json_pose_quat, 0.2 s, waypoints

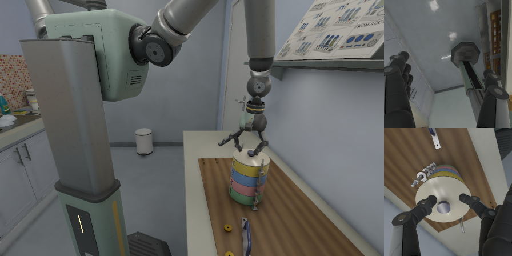R 124 -555 1068, 1 2 -100, 7 100 2, 39, tips 0 -29 145, 23 101 131, 0 28 147, -23 94 137. L 430 361 1371, 0 0 -100, 0 -100 0, 126, tips 0 76 145, 23 -74 147, 0 -74 147, -23 -74 147. Base. Camera -500 -547 1367, 88 31 -35, 34 -94 2
{"right": {"position": [0.124, -0.555, 1.068], "rotation": [0.003, 0.036, 0.999, 0.009], "gripper": 0.039, "thumb": [0.000, -0.029, 0.145], "index": [0.023, 0.101, 0.131], "middle": [0.000, 0.028, 0.147], "ring": [-0.023, 0.094, 0.137]}, "left": {"position": [0.430, 0.361, 1.371], "rotation": [0.000, 1.000, 0.000, -0.002], "gripper": 0.126, "thumb": [0.000, 0.076, 0.145], "index": [0.023, -0.074, 0.147], "middle": [0.000, -0.074, 0.147], "ring": [-0.023, -0.074, 0.147]}, "base": [0.000, 0.000, 0.000]}

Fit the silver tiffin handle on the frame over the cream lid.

{"right": {"position": [0.081, -0.545, 1.051], "rotation": [0.006, 0.045, 0.999, 0.013], "index": [0.023, 0.102, 0.130], "ring": [-0.023, 0.098, 0.133]}, "left": {"position": [0.429, 0.361, 1.371], "rotation": [0.000, 1.000, 0.000, -0.001]}}
